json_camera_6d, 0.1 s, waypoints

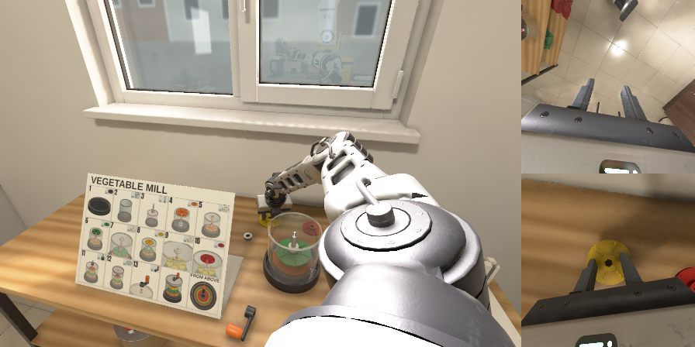R 36 154 880, -8 57 82, 98 -9 15, 41. L -392 288 -30, 0 87 49, 4 49 -87, 49. Base. Head -62 29. Camera 1375, 0 -87 -49
{"right": {"position": [0.036, 0.154, 0.880], "rotation": [-0.158, -0.815, 0.558, 0.984, -0.085, 0.153], "gripper": 0.041}, "left": {"position": [-0.392, 0.288, -0.030], "rotation": [0.999, -0.017, 0.034, 0.038, 0.488, -0.872], "gripper": 0.049}, "base": [0.000, 0.000, 0.000], "head": [-1.083, 0.510]}

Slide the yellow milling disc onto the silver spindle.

{"right": {"position": [0.036, 0.153, 0.879], "rotation": [-0.148, -0.815, 0.561, 0.987, -0.083, 0.139], "gripper": 0.001}, "left": {"position": [-0.392, 0.288, -0.030], "rotation": [0.999, -0.017, 0.034, 0.038, 0.488, -0.872], "gripper": 0.049}, "base": [0.000, 0.000, 0.000], "head": [-1.075, 0.512]}
